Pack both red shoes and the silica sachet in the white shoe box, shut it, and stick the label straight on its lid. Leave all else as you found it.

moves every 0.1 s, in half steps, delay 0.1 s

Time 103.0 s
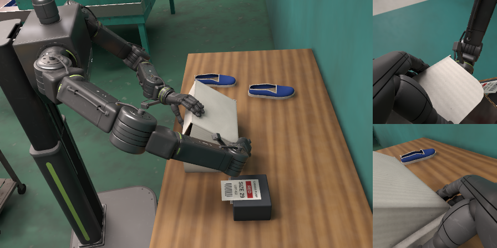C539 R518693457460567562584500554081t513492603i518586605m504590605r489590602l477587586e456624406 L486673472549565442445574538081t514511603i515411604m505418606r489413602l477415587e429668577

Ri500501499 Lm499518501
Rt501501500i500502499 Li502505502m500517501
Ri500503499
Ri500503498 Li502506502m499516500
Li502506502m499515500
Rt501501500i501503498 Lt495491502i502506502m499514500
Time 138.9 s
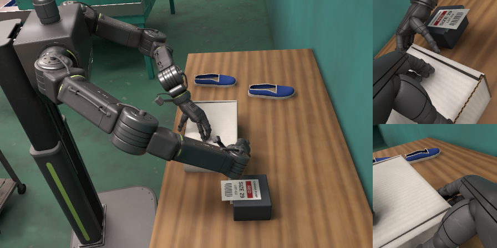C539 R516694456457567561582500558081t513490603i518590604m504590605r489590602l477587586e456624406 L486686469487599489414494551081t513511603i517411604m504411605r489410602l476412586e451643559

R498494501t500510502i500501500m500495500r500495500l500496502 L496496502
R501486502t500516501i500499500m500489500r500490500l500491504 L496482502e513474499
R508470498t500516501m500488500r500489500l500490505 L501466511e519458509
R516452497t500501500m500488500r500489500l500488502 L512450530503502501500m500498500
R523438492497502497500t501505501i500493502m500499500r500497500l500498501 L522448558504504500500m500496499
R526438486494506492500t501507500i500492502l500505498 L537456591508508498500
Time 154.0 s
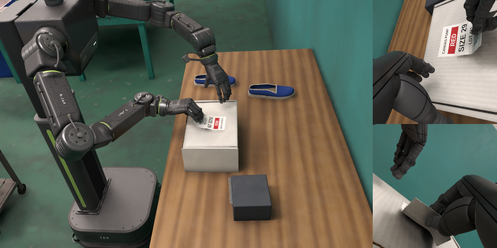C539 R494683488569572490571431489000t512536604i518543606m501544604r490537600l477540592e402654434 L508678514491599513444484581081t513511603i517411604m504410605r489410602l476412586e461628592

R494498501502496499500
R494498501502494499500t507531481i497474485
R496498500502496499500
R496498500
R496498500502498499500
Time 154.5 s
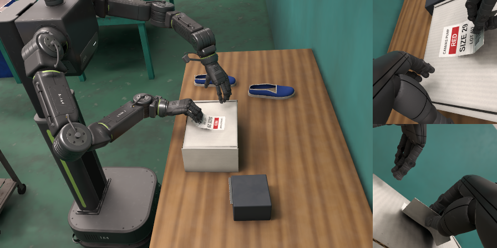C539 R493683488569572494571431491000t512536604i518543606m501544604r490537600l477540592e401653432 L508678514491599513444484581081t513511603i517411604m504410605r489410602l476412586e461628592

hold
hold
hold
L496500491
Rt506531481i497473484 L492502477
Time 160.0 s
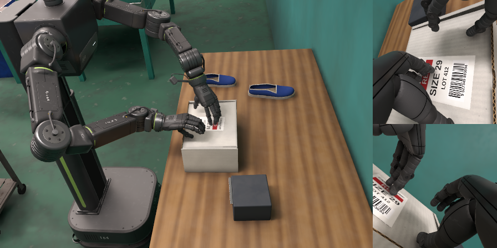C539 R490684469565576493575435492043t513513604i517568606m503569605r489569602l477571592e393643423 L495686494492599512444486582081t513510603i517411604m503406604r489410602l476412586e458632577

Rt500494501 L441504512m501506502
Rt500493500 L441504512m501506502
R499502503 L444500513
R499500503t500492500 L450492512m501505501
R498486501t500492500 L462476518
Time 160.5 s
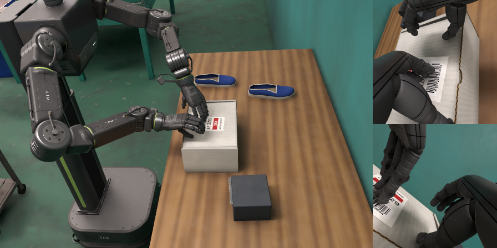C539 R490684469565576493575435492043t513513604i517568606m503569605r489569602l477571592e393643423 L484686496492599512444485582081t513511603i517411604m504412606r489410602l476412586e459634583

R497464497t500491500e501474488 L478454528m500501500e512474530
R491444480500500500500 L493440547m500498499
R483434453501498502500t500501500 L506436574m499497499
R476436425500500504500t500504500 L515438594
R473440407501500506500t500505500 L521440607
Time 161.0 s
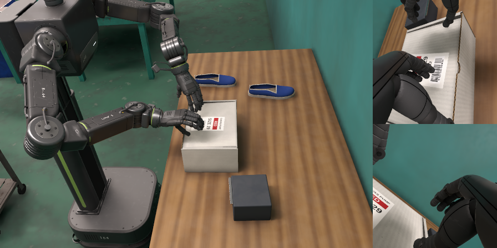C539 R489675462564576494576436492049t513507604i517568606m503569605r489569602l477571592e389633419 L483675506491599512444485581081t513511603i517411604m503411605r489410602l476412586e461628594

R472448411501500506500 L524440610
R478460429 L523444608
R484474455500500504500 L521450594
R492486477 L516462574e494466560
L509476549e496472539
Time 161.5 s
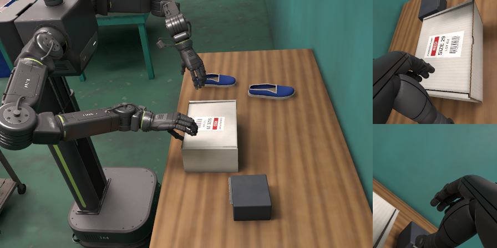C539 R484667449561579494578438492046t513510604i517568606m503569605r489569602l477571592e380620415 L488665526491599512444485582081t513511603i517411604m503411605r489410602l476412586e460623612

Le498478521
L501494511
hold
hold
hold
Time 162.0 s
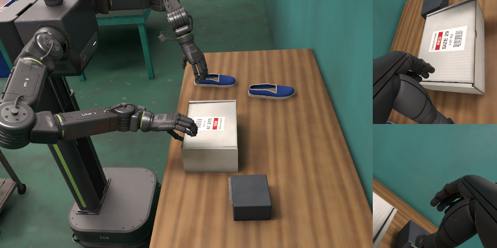C539 R485667448561579494579439492046t513510604i517568606m503569605r489569602l477571592e380620415 L488663528491599513444484581081t513511603i517411604m503411605r489410602l476412586e460620615

hold
hold
hold
hold
hold
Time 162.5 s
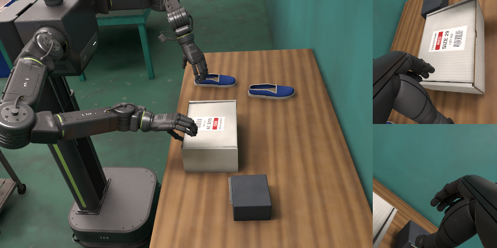C539 R485667448561579494579439492046t513510604i517568606m503569605r489569602l477571592e380620415 L488663529491599513444484581081t513511603i517411604m503411605r489410602l476412586e460620615

hold
hold
hold
hold
hold
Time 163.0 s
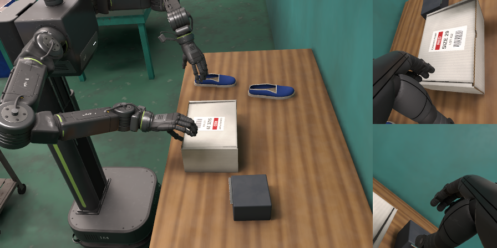C539 R485667448561579494579439492046t513510604i517568606m503569605r489569602l477571592e380620415 L488663529491599513444484581081t513511603i517411604m503411605r489410602l476412586e460620615

done
